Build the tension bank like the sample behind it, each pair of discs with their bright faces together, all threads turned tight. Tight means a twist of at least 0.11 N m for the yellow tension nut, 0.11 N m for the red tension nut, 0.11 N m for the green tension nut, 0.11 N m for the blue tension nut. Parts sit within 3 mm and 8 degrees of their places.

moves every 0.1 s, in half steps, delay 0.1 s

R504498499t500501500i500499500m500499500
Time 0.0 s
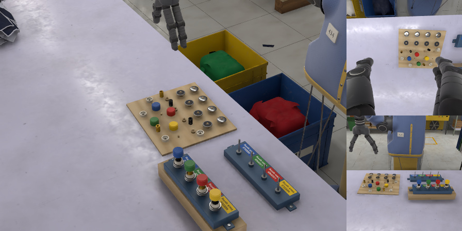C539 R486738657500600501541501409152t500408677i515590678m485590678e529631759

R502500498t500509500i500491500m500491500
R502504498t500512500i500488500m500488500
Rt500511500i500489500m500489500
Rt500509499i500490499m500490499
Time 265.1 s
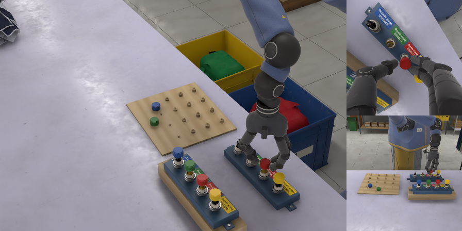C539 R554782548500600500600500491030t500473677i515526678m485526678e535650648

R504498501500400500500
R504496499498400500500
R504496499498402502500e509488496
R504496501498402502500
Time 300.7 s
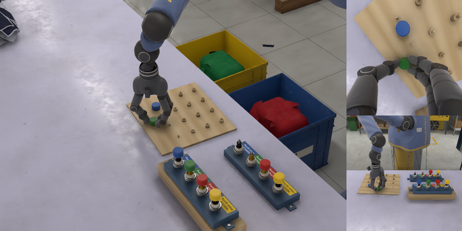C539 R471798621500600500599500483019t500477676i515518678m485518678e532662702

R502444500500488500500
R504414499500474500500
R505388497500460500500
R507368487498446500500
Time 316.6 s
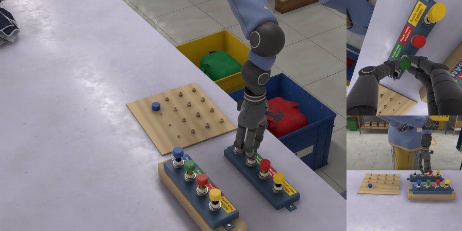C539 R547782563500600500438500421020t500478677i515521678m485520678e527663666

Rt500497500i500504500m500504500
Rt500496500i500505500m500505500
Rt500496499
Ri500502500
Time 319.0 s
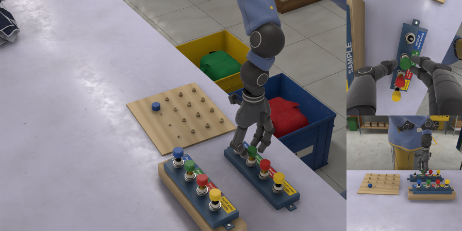C539 R546782562500600500565500576032t500472676i515526678m485526678e538643660

R506496501500402500500
R504496499498402500500
R504496501498400500500
R504496503498400502500
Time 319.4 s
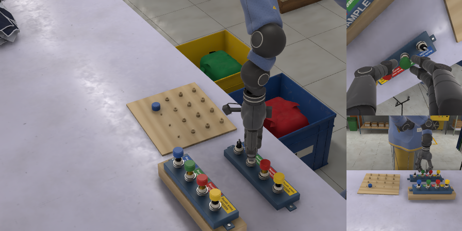C539 R546782562501600500498500600032t500472676i515526678m485526678e542638658

R504496503498400502500
R505496503500400500500
R505498503500398500500e513486486
R504498501498400500500
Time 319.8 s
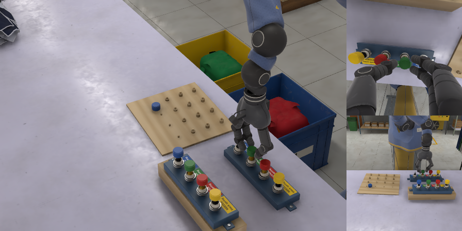C539 R547782562500600500426500567032t500472676i515526678m485526678e547633655

R504496503498400500500
R503496505498400502500
R504496503498402502500i500498500m500498500
R504496503500418500500t500504501i500494500m500495500e496502497
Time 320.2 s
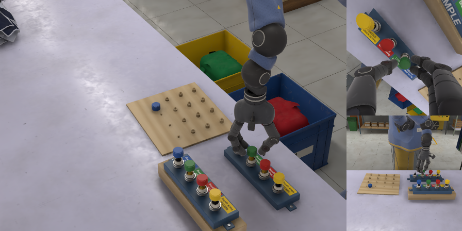C539 R547782562500600500400500510031t500472676i515526678m485525678e551629653

R504496501500440500500m500495500e469530512
R502498502500466500500t500504500i500494500m500495500e464536517
Rt500506500i500494500m500499500
Rt500503500i500499500m500501500
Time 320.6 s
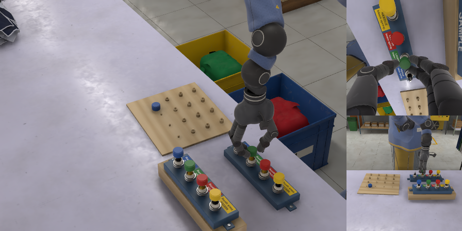C539 R546782563500600500402500481022t500476677i515520679m485520678e547633656

Rt500505499i500497499m500497499
Rt500508497i500494497m500493498
R502498500500524500500t500512495i500489496m500489497
R502498500500556500500
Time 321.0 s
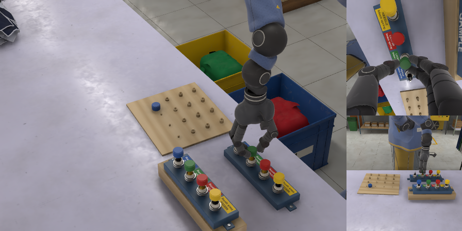C539 R547782562500600500401500487019t500478677i515520678m485520678e546633656

R502496500500582500500
R502496498500594500500t500512496i500490497
R502496498502598500500
R502496498502598500500
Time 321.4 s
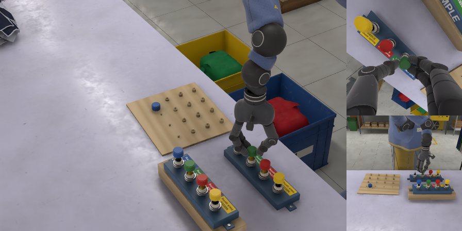C539 R547782562500600500418500557018t500478677i515519678m485519678e543637657

R502496498500598500500
R500496500500598500500e475534513
R500496500500600500500
R500498500502600500500
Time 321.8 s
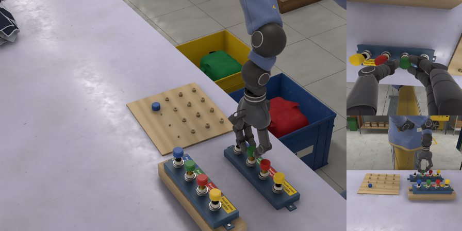C539 R546782562500600500467500594018t500478677i515519678m485519678e539643660

R500496500502600500500
R500496500502598500500
R500496500500598500500
R500496502500600500500
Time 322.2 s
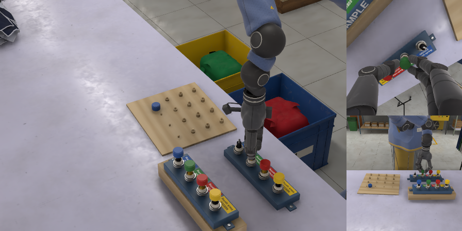C539 R546782562500600500537500593018t500479677i515519678m485519678e536647661

R500496502500600500500e482530509
R502496502502600500500
R502498502502598500500
R502498502502598500500
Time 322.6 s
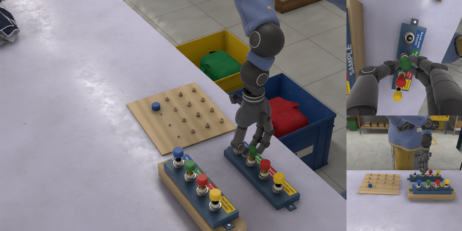C539 R546783562500600500593500537018t500479677i515519678m485519678e533651663

R501496504502600500500e484528507
R501496504502600500500e475542511
R503498505500598500500
R504498503500598500500
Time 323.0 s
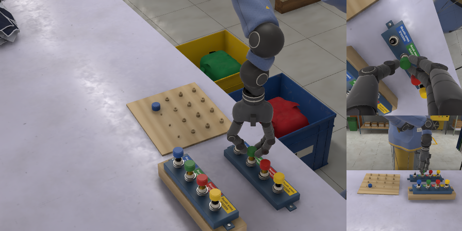C539 R546783562500600500597500475018t500479677i515519679m485519678e529658665

R504496503502600500500e487524504
R504496503502600500500
R504498503500600500500
R504496503500598500500
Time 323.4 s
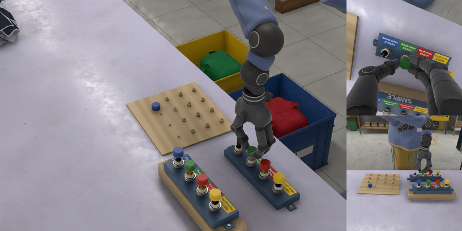C539 R546783563500600500556500417018t500479677i515519679m485519678e528661666

R504496503500598500500
R504498501502598500500e490520500
R504496501502600500500
R504496501500600498500
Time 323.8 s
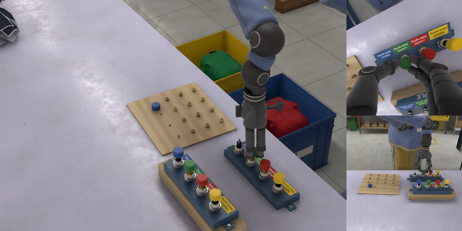C539 R546783563500600500488500401018t500479677i515519679m485519678e526664666

R504496501500594500500t500508497i500492497m500493497
R504496501500574500500t500502499i500498499m500498499e505490497
R504496501500548500500t500499500i500501500m500501500e509480496
R504496501500524500500t500498500i500503500m500503500
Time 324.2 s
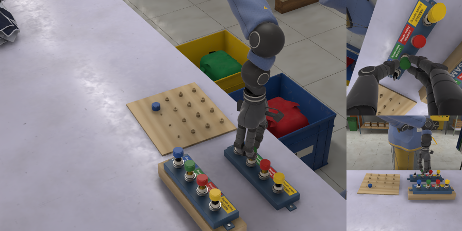C539 R547783563500600500437500422021t500477677i515520679m485520678e527662666

Rt500497500i500504500m500504500
Rt500496500i500505500m500505500
Rt500496500i500506500m500505500
Rt500498500i500503500
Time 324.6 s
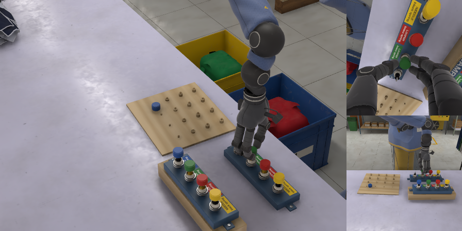C539 R546783563500600500436500423029t500473677i515525679m485525678e527662666

R504496501500492500500
R502496502500464500500
R502496502500432502500
R502498502498412502500e513476496
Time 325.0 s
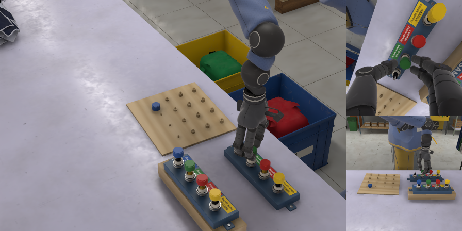C539 R546782563500600500457500410032t500473677i515527679m485527678e528660665

R502498500500404500500
R500496500500402500500
R500496500498402500500
R500498502498402500500
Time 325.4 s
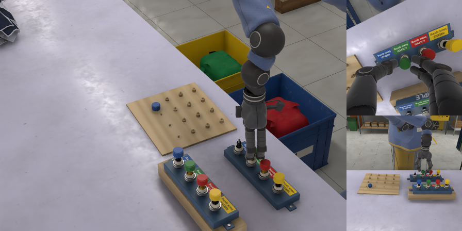C539 R546783563501600500534500406032t500473677i515527679m485527678e531655664

R500496500498400502500
R502496500500400502500e507490493
R502496498500402502500
R502498498500402500500
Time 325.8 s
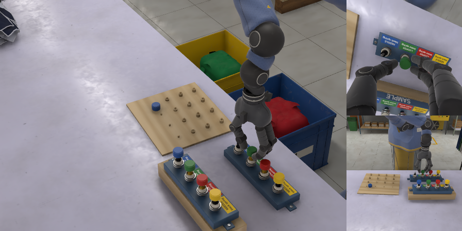C539 R546783563500600500583500444032t500473677i515527679m485527678e533651663

R502496498500402500500
R502496498498400500500
R502496500498400502500
R504496501498400502500
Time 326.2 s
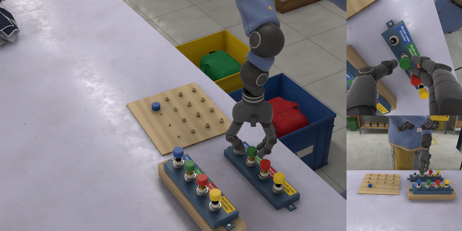C539 R546783562500600500598500522032t500473677i515527679m485527678e536647662

R504496501500402502500
R504496499500402500500
R504496499500402500500
R504498499498400500500
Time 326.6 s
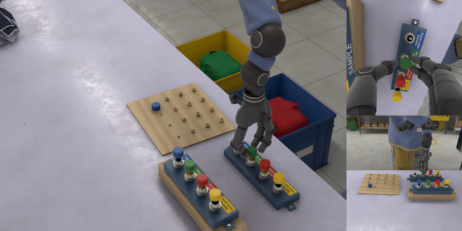C539 R546783562500600500566500575032t500473677i515527679m485527678e540642659

R504496501498400500500
R504496501498402500500e510488492
R504496501498400502500
R504496501498398502500
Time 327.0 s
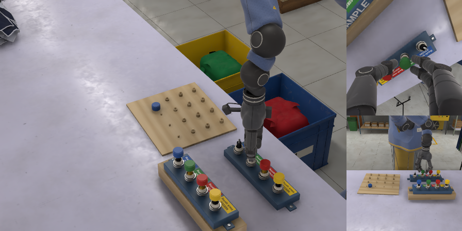C539 R546783562500600500490500600032t500473677i515527679m485527678e543637657

R506496501500398502500
R505496503500398500500
R505498503500396500500
R504496503498396500500
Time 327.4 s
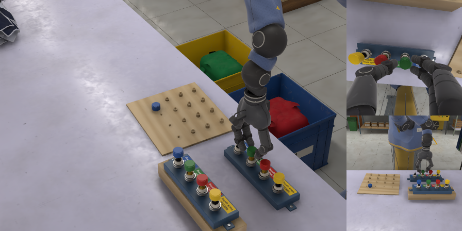C539 R547783562500600500432500573032t500473677i515527679m485527678e548632654

R504496503498396500500
R503496505498398500500
R503496505500402502500t500503500i500496499m500497500
R504496503500420502500t500506500i500494499m500495500e492508500
